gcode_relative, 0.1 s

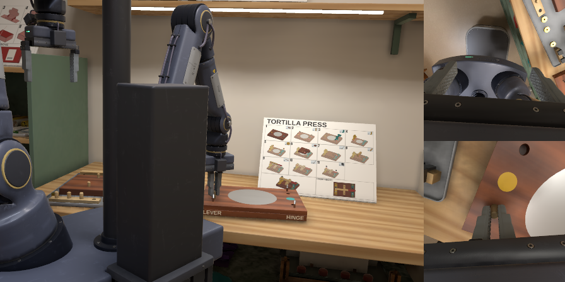R 101 -476 60, 1 0 -100, -40 -92 0, 10. L 304 -54 403, 0 0 -100, 0 -100 0, 110. Base. Camera -648 466 436, 62 -76 -17, -77 -64 4

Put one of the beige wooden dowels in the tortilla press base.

T1 G91 G1 X0.0 Y-0.1 Z-4.4 A0.0 B0.0 C0.0 S0.0
